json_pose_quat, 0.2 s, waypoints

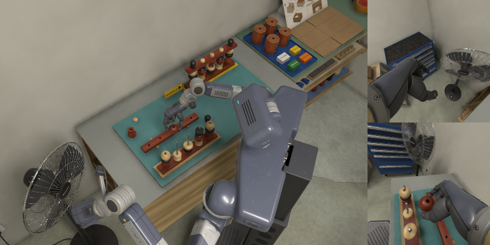R 432 -192 222, -16 37 -92, 91 41 0, 27, tips 15 17 125, 15 74 125, 6 45 63, -10 42 56, -22 41 51. L 497 383 495, 29 -29 -91, -70 -71 0, 37, tips 15 -11 124, 15 -83 126, 6 -43 74, -10 -40 66, -21 -39 59. Base. Camera 31 686 1650, 21 -53 -82, -93 -38 1
{"right": {"position": [0.432, -0.192, 0.222], "rotation": [0.171, -0.529, -0.824, -0.113], "gripper": 0.027, "thumb": [0.015, 0.017, 0.125], "index": [0.015, 0.074, 0.125], "middle": [0.006, 0.045, 0.063], "ring": [-0.010, 0.042, 0.056], "little": [-0.022, 0.041, 0.051]}, "left": {"position": [0.497, 0.383, 0.495], "rotation": [0.081, 0.905, -0.370, 0.193], "gripper": 0.037, "thumb": [0.015, -0.011, 0.124], "index": [0.015, -0.083, 0.126], "middle": [0.006, -0.043, 0.074], "ring": [-0.010, -0.040, 0.066], "little": [-0.021, -0.039, 0.059]}, "base": [0.000, 0.000, 0.000]}

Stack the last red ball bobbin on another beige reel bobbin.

{"right": {"position": [0.408, -0.161, 0.241], "rotation": [0.175, -0.500, -0.842, -0.106], "gripper": 0.012, "thumb": [0.016, 0.031, 0.123], "index": [0.016, 0.061, 0.123]}, "left": {"ring": [-0.010, -0.041, 0.066]}}
